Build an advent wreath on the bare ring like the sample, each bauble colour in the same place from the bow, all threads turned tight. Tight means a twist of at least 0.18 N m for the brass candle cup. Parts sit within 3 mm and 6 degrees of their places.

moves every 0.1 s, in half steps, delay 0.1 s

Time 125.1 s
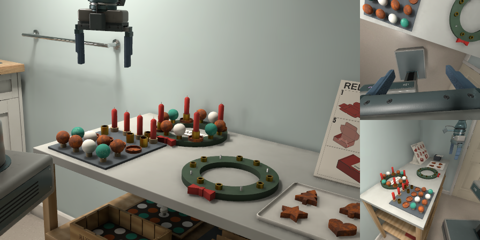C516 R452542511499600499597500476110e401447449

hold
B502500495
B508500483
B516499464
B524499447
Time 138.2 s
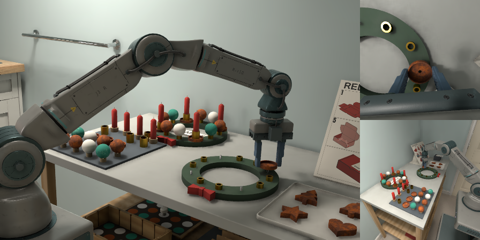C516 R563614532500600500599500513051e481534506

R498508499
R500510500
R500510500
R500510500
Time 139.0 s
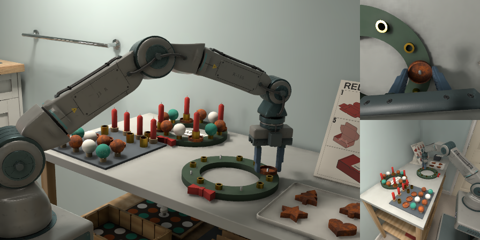C516 R563617532500600500599500513051e482535507

R498500499500500500510
hold
hold
hold
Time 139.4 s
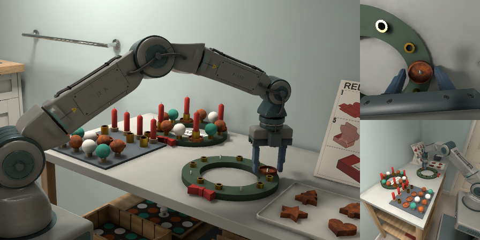C516 R563617532500600500599500513061e482535506

R500498500
R500484500
R493470503
R467460515
R436460529500502500500
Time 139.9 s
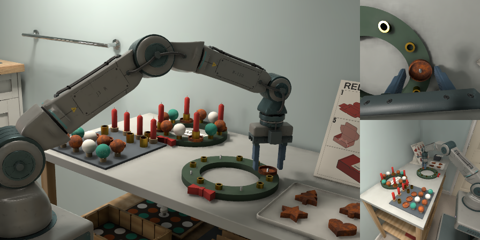C516 R562613532500600500599500513061e479531506

R413466541500504500500
R401474545e423436519
R397480548500502500500e421442518
R397482548500502500500
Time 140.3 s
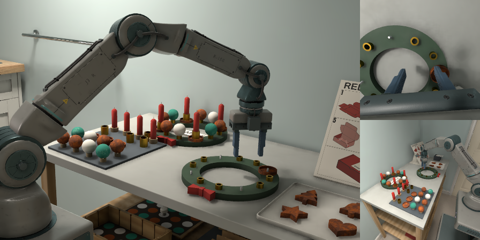C516 R544607540500600500599500511061e464518510

R399484544501504503500
R396488545501504503500
R395492547
R395494547500502500500
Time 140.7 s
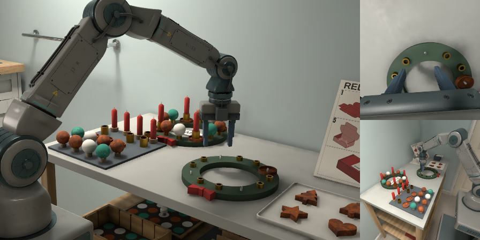C516 R523604550500600500600500509061e450509510

R397496548500504500500
R397498548
R397502548499502502500
R395504547501504503500
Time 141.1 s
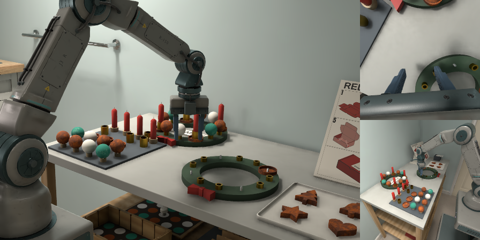C516 R502603559500600500600500507061e439504510

R395504547
R395506547500504500500e449490507
R397510548
R397514548500502500500
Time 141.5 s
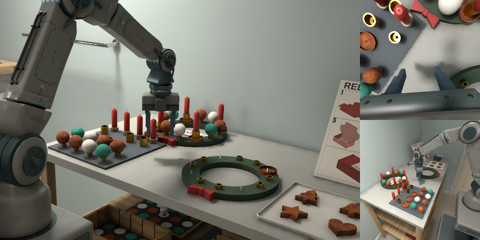C516 R480605569500600500600500504061e429502511

R398514546502502501500
R401518545502504501500
R407524542
R422532537
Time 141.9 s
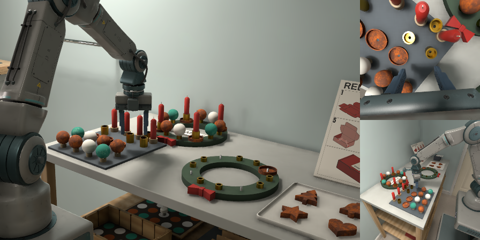C516 R459608578500600500600500502061e422502513

R449536523
R474536512
R491520504
R497508501
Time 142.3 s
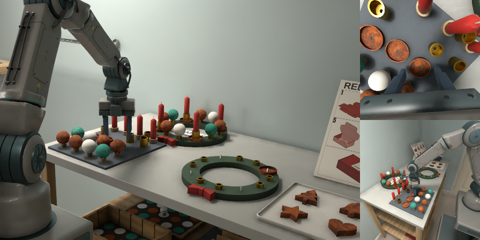C516 R450615582500600500600500502061e420504517

R500500500500502500500
hold
hold
R504510498
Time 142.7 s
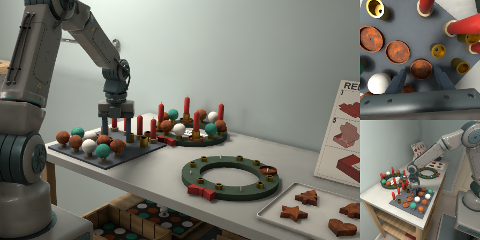C516 R450615582500600500600500501061e420504517

R505522499500498500500
R504524498
R500516500
R500506500
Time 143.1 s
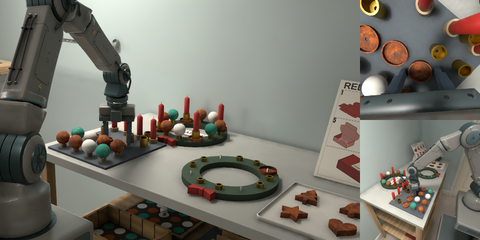C516 R450619582500600500600500502061e421505519

hold
hold
R501500498500500500495
hold
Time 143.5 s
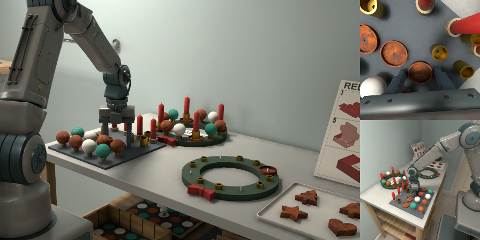C516 R450619582500600500600500502060e421506519

R500500500500500500495
hold
R500500500500500500495
hold
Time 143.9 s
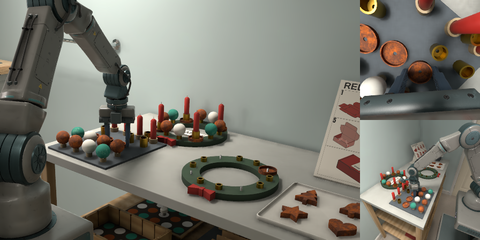C516 R450619582500600500600500502051e421506519

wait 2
R500488500500500500505
R502472497
R514448488502502501500
R529432475500506500500
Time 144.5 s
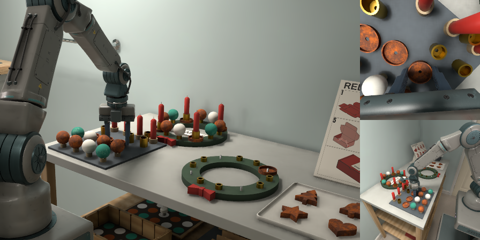C516 R451616582500600500600500502050e421504516

R551440454499520502500
R569462436499532502500
R580484425500540500500
R583492424500540500500e513490475
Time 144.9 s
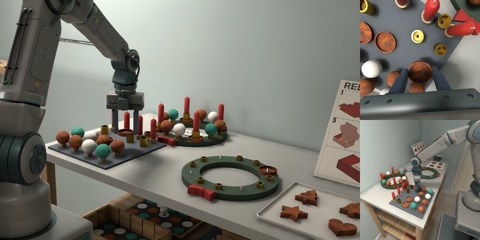C516 R462605572499600500599501486050e423499507

R583500424500540500500
R583500424500540500500
R584500422500540500500
R583500424500540500500
